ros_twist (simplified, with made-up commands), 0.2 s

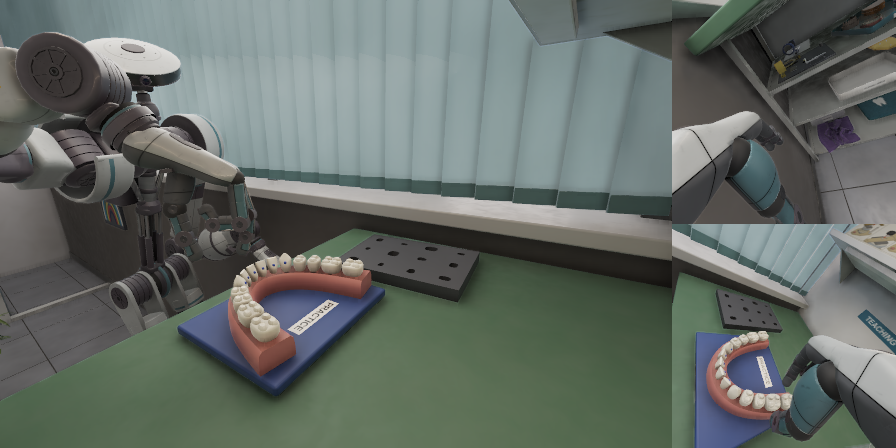R 624 -424 1264, 6 -5 -100, 87 49 3, 27, tips 21 25 153, 22 91 155, 9 54 92. L 354 126 847, 0 0 -100, -100 0 0, 119, tips 21 14 152, 30 -130 154, 6 -130 154. Base. Camera 933 -762 1423, -33 89 -30, 94 34 -4

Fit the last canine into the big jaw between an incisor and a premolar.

right_twist: {linear: {x: 0.059, y: -0.147, z: 0.003}, angular: {x: 0.11, y: 0.15, z: 0.03}}
right_gripper: {position: 0.028}
right_thumb: {thumb_x: 0.000, thumb_y: 0.000, thumb_z: 0.000}
right_index: {index_x: 0.000, index_y: 0.000, index_z: 0.000}
right_middle: {middle_x: 0.000, middle_y: 0.000, middle_z: 0.000}
left_twist: {linear: {x: 0.000, y: 0.000, z: 0.000}, angular: {x: 0.00, y: 0.00, z: 0.00}}
left_gripper: {position: 0.119}
left_thumb: {thumb_x: 0.000, thumb_y: 0.000, thumb_z: 0.000}
left_index: {index_x: 0.000, index_y: 0.000, index_z: 0.000}
left_middle: {middle_x: 0.000, middle_y: 0.000, middle_z: 0.000}
cmd_vel: {linear: {x: 0.000, y: 0.000}, angular: {z: 0.00}}
